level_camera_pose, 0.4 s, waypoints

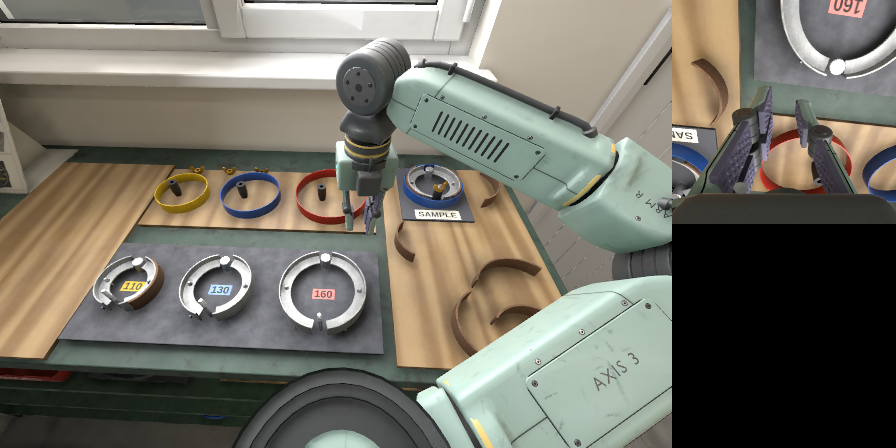R 42 384 354, -1 100 0, -100 -1 -8, 22. Base. Camera 491, 0 74 67, 100 0 0
R511596339499600500400499492022 B500500500

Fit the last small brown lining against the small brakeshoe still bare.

R530602343500600500400500490022
